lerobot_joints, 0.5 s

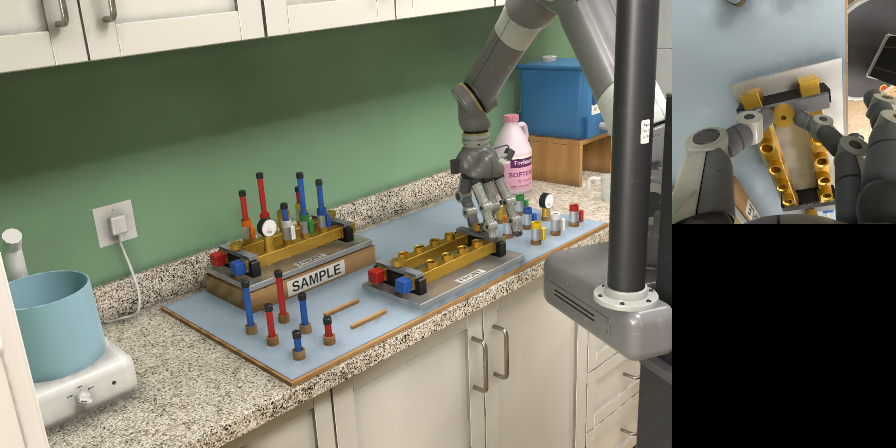R joints -37 20 -27 115 -4 57 160, 515 112 979, -2 0 -100, -99 -15 2, 21, tips 0 -24 176, 30 97 176, 0 21 177, -30 95 177. Torso joints 752. Camera -887 789 1502, 92 -23 -31, -27 -96 -9
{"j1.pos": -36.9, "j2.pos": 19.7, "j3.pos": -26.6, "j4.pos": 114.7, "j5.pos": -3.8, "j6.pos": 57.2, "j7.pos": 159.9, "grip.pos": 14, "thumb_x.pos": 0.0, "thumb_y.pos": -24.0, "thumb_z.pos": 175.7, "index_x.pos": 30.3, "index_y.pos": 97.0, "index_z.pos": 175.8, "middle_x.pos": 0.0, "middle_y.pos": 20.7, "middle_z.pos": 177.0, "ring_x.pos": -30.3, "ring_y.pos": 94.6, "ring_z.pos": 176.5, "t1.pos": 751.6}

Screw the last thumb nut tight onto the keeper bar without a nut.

{"j1.pos": -36.6, "j2.pos": 19.6, "j3.pos": -26.1, "j4.pos": 114.8, "j5.pos": -4.0, "j6.pos": 57.2, "j7.pos": 157.9, "grip.pos": 17, "thumb_x.pos": 0.0, "thumb_y.pos": -26.8, "thumb_z.pos": 176.1, "index_x.pos": 30.3, "index_y.pos": 97.3, "index_z.pos": 175.7, "middle_x.pos": 0.0, "middle_y.pos": 24.1, "middle_z.pos": 177.3, "ring_x.pos": -30.3, "ring_y.pos": 95.5, "ring_z.pos": 176.3, "t1.pos": 751.6}
